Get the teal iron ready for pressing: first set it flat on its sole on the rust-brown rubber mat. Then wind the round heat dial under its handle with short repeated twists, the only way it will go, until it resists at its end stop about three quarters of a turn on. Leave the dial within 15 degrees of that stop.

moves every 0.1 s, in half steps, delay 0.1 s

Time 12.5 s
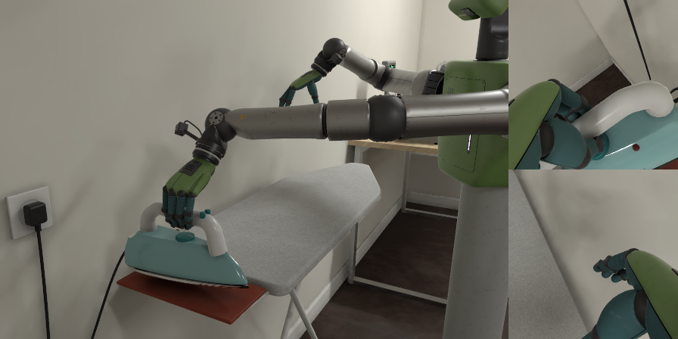C515 R536554613499600500401499490096t515488623i521606624m504606625r487607622l472604602e619532674 L460594469491599506557501582000t516460623i521442624m504450624r488448620l472437609e562539466

hold
hold
hold
hold
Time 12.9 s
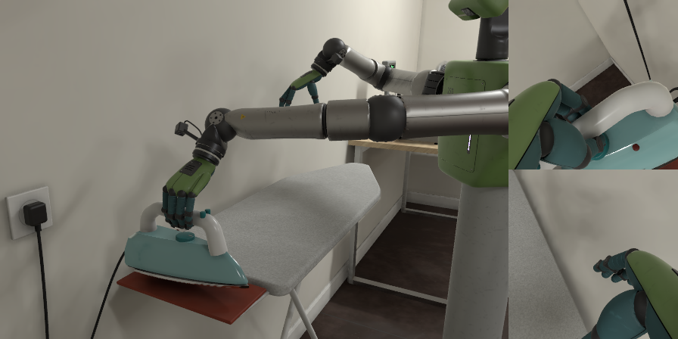C515 R536554613499600500401499490096t515488623i521606624m504606625r487607622l472604602e619532674 L460594469491599506557501582000t516460623i521442624m504450624r488448620l472437608e562539466

hold
Lm500502499r501504498l501504499
hold
hold
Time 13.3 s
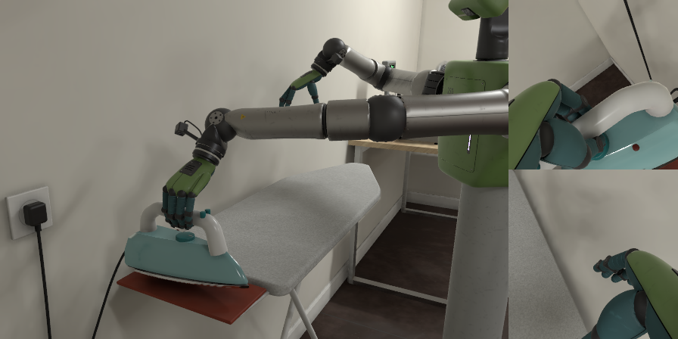C515 R536554613499600500401499490096t515488623i521606624m504606625r487607622l472604602e619532674 L460594469491599506557501582000t516460623i521442624m504450624r488448620l472437608e562539466

hold
hold
hold
hold
